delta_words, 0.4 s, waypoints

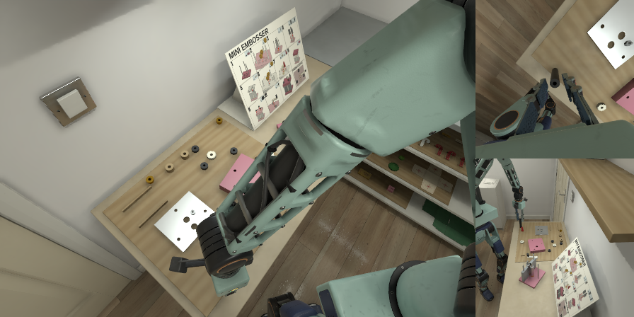R -2 639 95, 1 100 -1, -35 1 94, 38. Base. Camera 743, 4 83 56, 100 -4 0

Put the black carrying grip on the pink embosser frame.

R down 5 tipaway 0 B500500500
